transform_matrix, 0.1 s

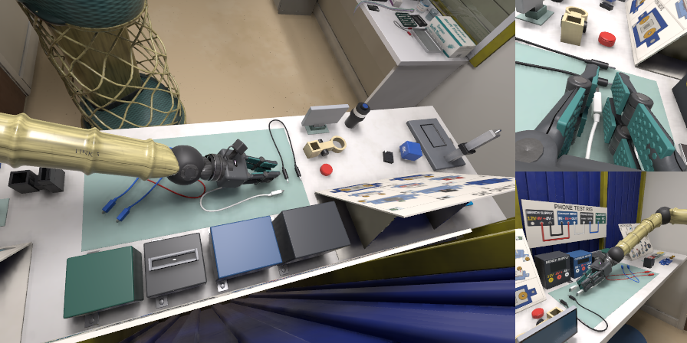R 889 -68 844, 54 76 -37, 82 -58 0, 17. Base. Camera 980 -389 1426, -17 45 -88, 73 65 20
matrix: 0.215 0.816 0.537 0.889 0.304 -0.579 0.757 -0.068 0.928 0.000 -0.373 0.844; gripper: 0.017
base: 0.000 0.000 0.000

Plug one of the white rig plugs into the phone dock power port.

matrix: 0.215 0.816 0.537 0.887 0.304 -0.578 0.757 -0.071 0.928 0.000 -0.372 0.855
